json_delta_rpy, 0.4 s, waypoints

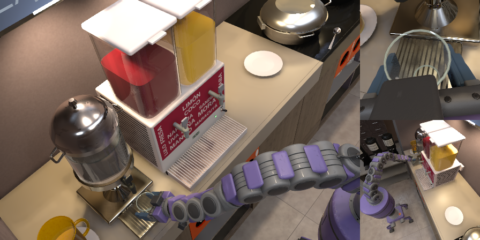R 677 449 102, 81 22 -54, 26 -97 -1, 72. Base. Camera 118 723 1249, 47 -44 -76, -77 -63 -11

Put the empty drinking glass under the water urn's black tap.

{"arm": {"position": {"x": 33.9, "y": 9.4, "z": -4.9}, "rotation": {"roll": 0.1, "pitch": -0.3, "yaw": 0.1}, "grip": 0.60}, "base": {"forward": 0.1, "left": -0.1, "turn_left": 0.0}}
